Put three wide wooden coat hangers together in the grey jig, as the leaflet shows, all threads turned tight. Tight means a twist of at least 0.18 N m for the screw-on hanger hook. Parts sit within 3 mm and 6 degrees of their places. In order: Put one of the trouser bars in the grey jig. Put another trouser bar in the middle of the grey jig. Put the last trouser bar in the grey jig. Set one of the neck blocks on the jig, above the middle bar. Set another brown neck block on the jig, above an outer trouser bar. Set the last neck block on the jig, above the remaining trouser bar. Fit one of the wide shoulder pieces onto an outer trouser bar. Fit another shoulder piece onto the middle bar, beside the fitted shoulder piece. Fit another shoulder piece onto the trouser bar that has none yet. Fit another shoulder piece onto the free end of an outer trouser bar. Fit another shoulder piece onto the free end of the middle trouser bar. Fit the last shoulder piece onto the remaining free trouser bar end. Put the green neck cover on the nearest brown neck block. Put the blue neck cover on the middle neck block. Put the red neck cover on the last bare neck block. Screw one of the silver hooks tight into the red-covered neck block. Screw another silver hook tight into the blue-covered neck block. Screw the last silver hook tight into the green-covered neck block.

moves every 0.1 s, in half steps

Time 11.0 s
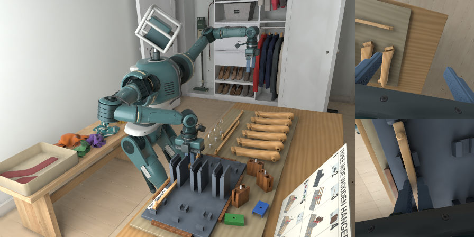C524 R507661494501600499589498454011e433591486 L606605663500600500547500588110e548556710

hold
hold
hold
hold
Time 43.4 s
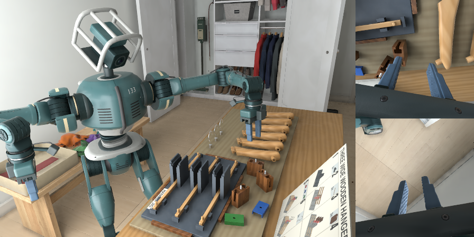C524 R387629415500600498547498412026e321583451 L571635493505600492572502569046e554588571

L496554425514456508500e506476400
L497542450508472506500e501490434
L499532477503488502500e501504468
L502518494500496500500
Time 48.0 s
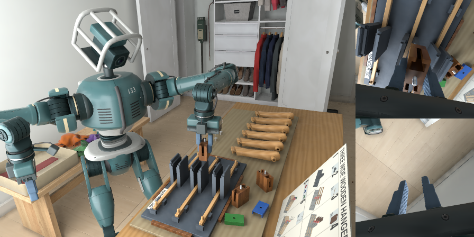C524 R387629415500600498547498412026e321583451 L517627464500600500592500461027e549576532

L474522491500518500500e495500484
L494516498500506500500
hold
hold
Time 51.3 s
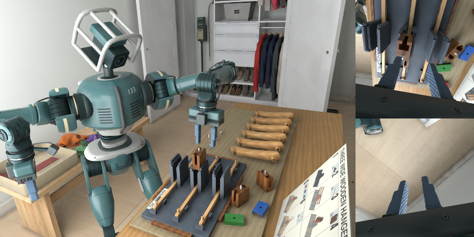C524 R387629415500600498547498412026e321583451 L520619460496600494586501449046e549574534

L584484470480520517500
L569496474482516514500
L565518473481518513500
L566544474479520515500
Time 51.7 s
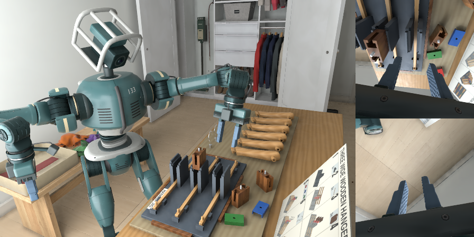C524 R387629415500600498547498412026e321583451 L537616454482597482577503437046e551580538

L564574477481518516500
L555594479482518514500e507548500
L550600480481516513500e505550496
L545590483482514511500e503550490
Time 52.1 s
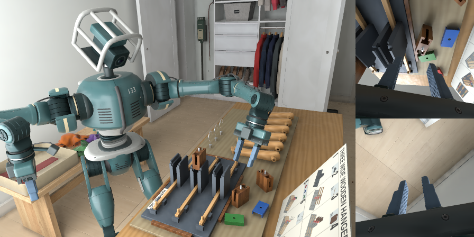C524 R387629415500600498547498412026e321583451 L550633450468591473567502426046e553591538

L530570490490510507500e497536490
L514544495
L502520497497502500500
hold
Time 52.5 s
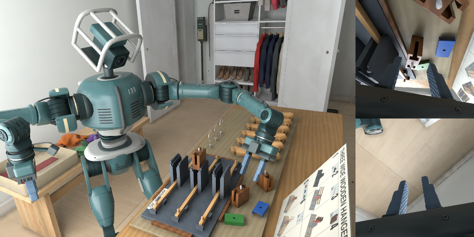C524 R387629415500600498547498412026e321584451 L555646448461587469563500422046e553597536

L500500500
hold
L498502499
L494514495
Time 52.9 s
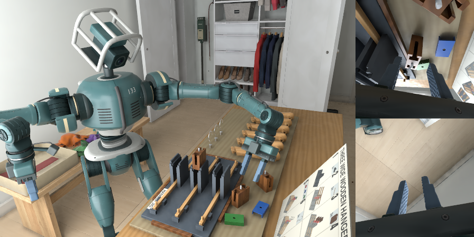C524 R387629415500600498547498412026e321584451 L555646448461587468563499422046e553597537

L486528492503500500500
L481540489
L479546485
L483540485
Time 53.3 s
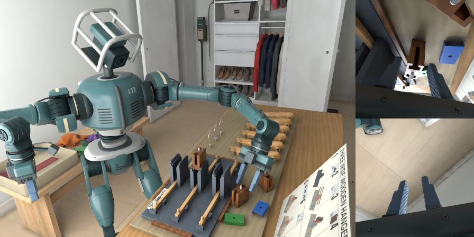C524 R387629415500600498547498412026e321584451 L551655445461587469562500422046e552600534

L488528489
L494512495
hold
L500500500
L502500501500500500460
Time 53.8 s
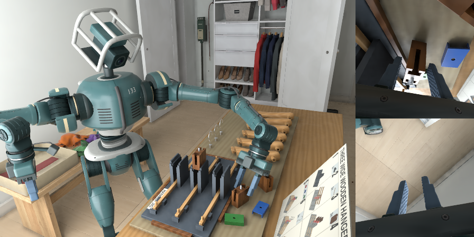C524 R387629415500600498547498412026e321584451 L550658444462587469562500422046e552602533

L500500500500500500460
L500500500500500500460
L500500500500500500463
hold
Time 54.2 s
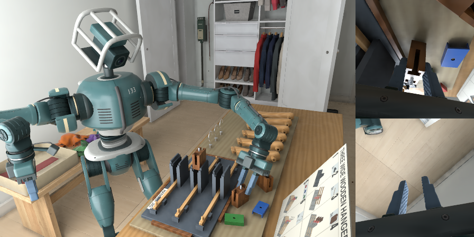C524 R387629415500600498547498412026e321584451 L550658444462587469562500422028e552602533

hold
hold
hold
L500486500
L500468500
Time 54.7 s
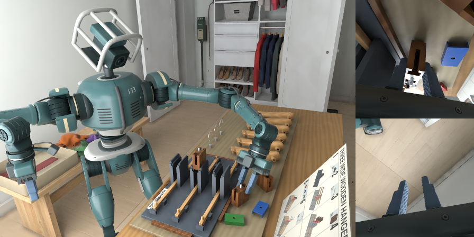C524 R387629415500600498547498412026e321584451 L550656444462587469563500422028e552601533

L496444502500496500500e504472511
L494428505500492500500e507464518
L488406509500486500500e507460528
L483390513500480500500e507452535
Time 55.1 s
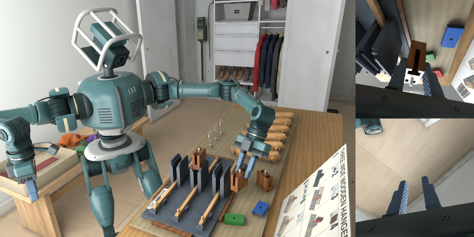C524 R387629415500600498547498412026e321583451 L548638445465587466569500428028e553594537

L479384515500478500500
L478392516500478500500
L472426521500478500500
L464464528500476500500
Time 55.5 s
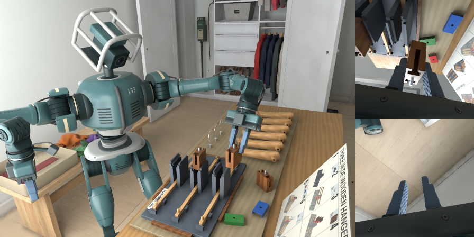C524 R387629415500600498547498412026e321584451 L542619449472587460580499440028e554586544

L454504536500474500500
L452530539502476501500
L465538527500484503500
L486534512500492503500
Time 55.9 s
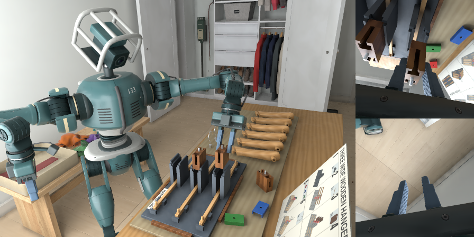C524 R387629415500600498547498412026e321584451 L534624455477587456588499453028e555587553

L496522505
L499506502500500500500
hold
hold
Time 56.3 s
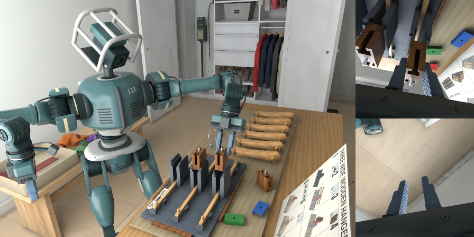C524 R387629415500600498547498412026e321584451 L534626456477587456589500454028e555588554

L500504500
L501508498
L501512498e500498500
L500514500e500500503
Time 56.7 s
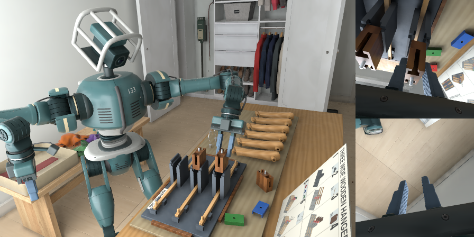C524 R387629415500600498547498412026e321583451 L534628456477587456588500453028e555588554

L500514500e500502503
L500516500e500504503
L500512500
L500508500
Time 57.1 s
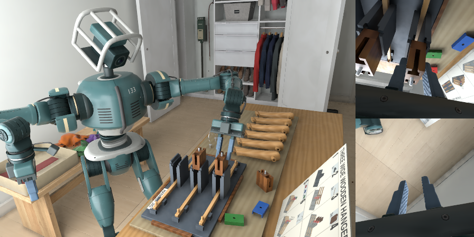C524 R387629415500600498547498412026e321583451 L534631456477587456588500453028e555589555

hold
hold
L500502500500500500519
hold
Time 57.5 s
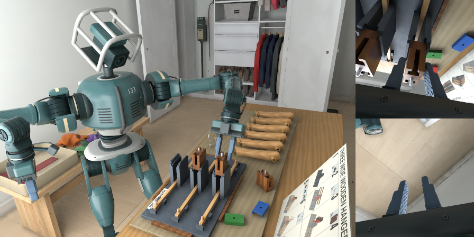C524 R387629415500600498547498412026e321583451 L534631456477587456588500453033e555589555

hold
hold
hold
hold
L500484500
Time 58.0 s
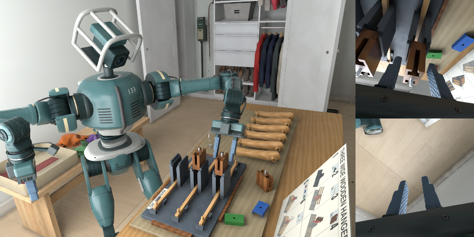C524 R387629415500600498547498412026e321583451 L534631456477587456588500453047e555589555

L500466500
L502448501
L506440502503496500500
L530446503511484498500
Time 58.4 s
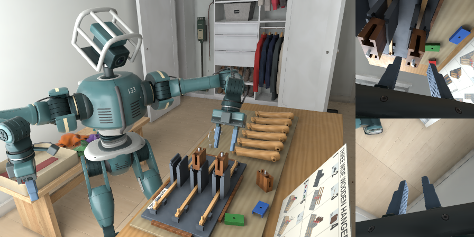C524 R387629415500600498547498412026e321583451 L535620456479588457590500456047e555586554

L561462505520468500500
L584482507527456500500e493470472
L594498510531450498500
L587510510530452497500
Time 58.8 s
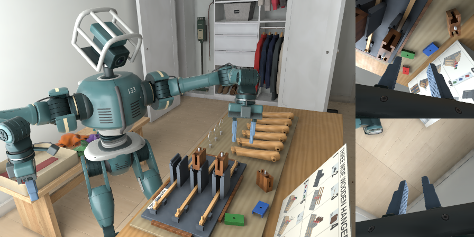C524 R387629415500600498547498412026e321583451 L553617458491595470599506488047e554581548

L577526510527456497500
L569560511530456497500
L564592510530456497500
L557606510527458497500e494520461
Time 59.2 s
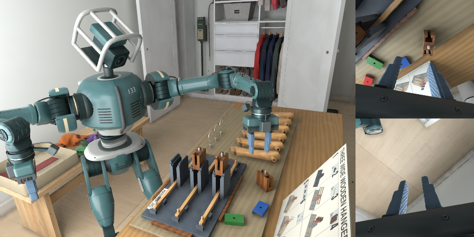C524 R387629415500600498547498412026e321583451 L566628460498599487598504517047e552582540

L550600510524462498500
L534572505517474497500
L516548502508486499500
L506522502
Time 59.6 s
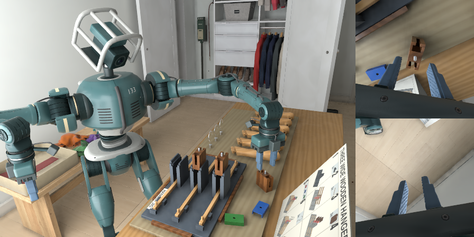C524 R387629414500600498547498412026e321583451 L574645461500600500593500537047e551587533

L502508501
hold
hold
L498510499
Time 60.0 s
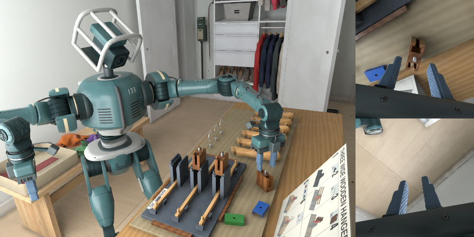C524 R387629415500600498547498412026e321583451 L574646461501600500593499537047e551587533

L498522499
L500540500
L499552502
L499552502
